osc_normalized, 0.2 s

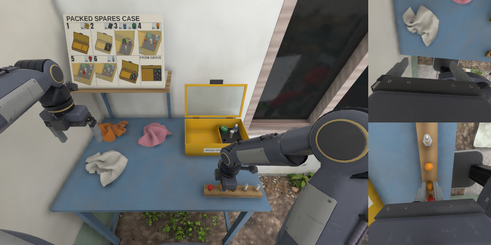R 373 -164 55, 0 0 -100, -100 -1 0, 18. L 411 345 313, 0 0 -100, 1 -100 0, 110. Base. Head 0 41. Camera 56 1 697, 75 0 -66, 0 -100 0

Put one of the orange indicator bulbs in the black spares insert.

[0.023, -0.017, 0.097, 0.006, 0.002, 0.000, 0.75, 0.000, 0.000, 0.000, 0.000, 0.000, 0.000, -1.00, 0.000, 0.000, 0.000, 0.000, 0.000]
